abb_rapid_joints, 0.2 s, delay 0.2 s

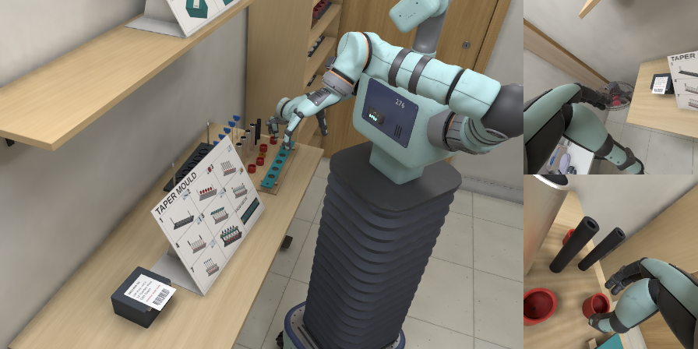R joints -46 32 19 113 31 -92 124, 52 -579 46, 0 0 -100, -24 -97 0, 41, tips 13 13 104, 18 66 105, 3 66 106. L joints 123 64 -86 109 122 -95 101, 438 114 551, 0 0 -100, -100 0 0, 81, tips 13 10 103, 18 -89 104, 3 -90 105. Torso joints 431. Base. Camera 949 743 1067, -43 -67 -61, -86 51 5
T_ROB_R: MoveAbsJ [-46.4,32.3,18.7,113.0,31.5,-91.5,124.4], vmax, fine, tool0;
T_ROB_R: g_MoveTo 41.1;
T_ROB_R: Set_thumb [12.8,12.6,104.2];
T_ROB_R: Set_index [17.8,66.3,105.4];
T_ROB_R: Set_middle [3.2,66.2,105.5];
T_ROB_L: MoveAbsJ [122.6,63.8,-85.6,108.5,121.7,-95.4,100.5], vmax, fine, tool0;
T_ROB_L: g_MoveTo 80.6;
T_ROB_L: Set_thumb [12.7,10.3,103.3];
T_ROB_L: Set_index [17.8,-89.0,104.3];
T_ROB_L: Set_middle [3.4,-89.5,105.2];
Set_torso [430.7];
Set_base [0.0,0.0,0.0];

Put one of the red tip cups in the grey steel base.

T_ROB_R: MoveAbsJ [-46.3,32.3,18.6,112.6,31.2,-91.2,124.3], vmax, fine, tool0;
T_ROB_R: Set_thumb [12.9,12.5,104.2];
T_ROB_R: Set_middle [3.2,66.6,105.4];
Set_base [-0.2,-0.2,0.0];
